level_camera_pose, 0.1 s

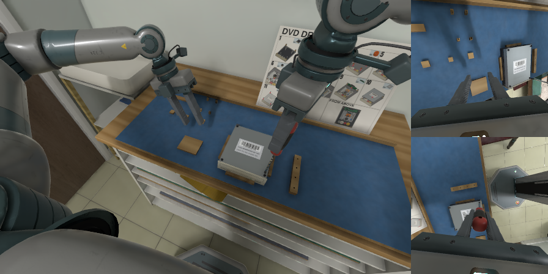R 162 307 245, -1 100 -1, -68 -1 -74, 32. L -43 430 431, 37 92 -16, 84 -40 -38, 50. Camera 509, 0 77 64, 100 0 0
R541577311499600499432499426032 L489608358537592484584460462050

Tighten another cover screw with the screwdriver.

R540577311500600499494499400023
